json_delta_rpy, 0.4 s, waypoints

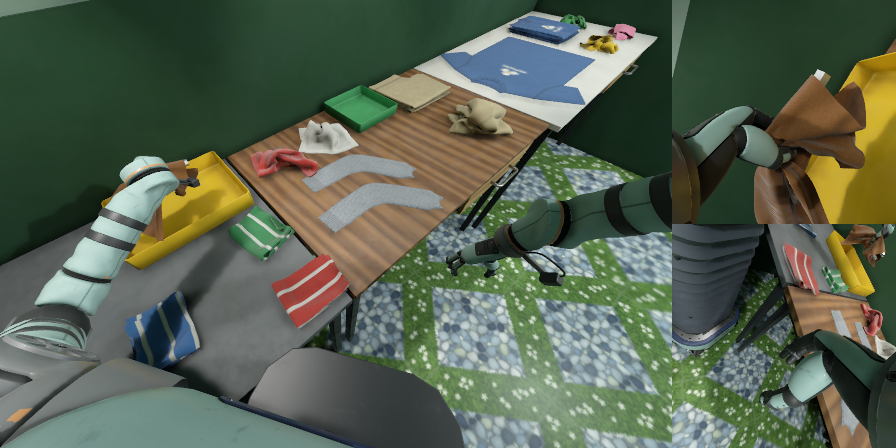R 423 -209 853, 0 -24 -97, 2 97 -24, 53, tips 13 7 104, 18 72 106, 3 72 105. L 447 608 941, 6 51 -86, -61 -66 -43, 3, tips 15 -36 102, 17 -51 104, 4 -51 105. Base. Head 14 49. Camera 121 21 1382, 56 16 -81, 25 -97 -2

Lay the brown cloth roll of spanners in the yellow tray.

{"right": {"position": {"x": -0.4, "y": -0.2, "z": 0.2}, "rotation": {"roll": 0.1, "pitch": -0.1, "yaw": 0.0}, "thumb": {"thumb_x": 0.0, "thumb_y": -0.1, "thumb_z": 0.0}, "index": {"index_x": -0.1, "index_y": 0.5, "index_z": -0.1}, "middle": {"middle_x": 0.0, "middle_y": 0.2, "middle_z": 0.0}}, "left": {"position": {"x": 60.6, "y": 47.9, "z": -76.0}, "rotation": {"roll": 0.1, "pitch": -0.4, "yaw": -0.5}, "grip": 0.00, "thumb": {"thumb_x": 0.4, "thumb_y": -12.8, "thumb_z": -5.4}, "index": {"index_x": -0.2, "index_y": 6.5, "index_z": -1.9}, "middle": {"middle_x": 0.6, "middle_y": 5.1, "middle_z": -2.3}}, "head": {"pan": -0.1, "tilt": 0.0}}
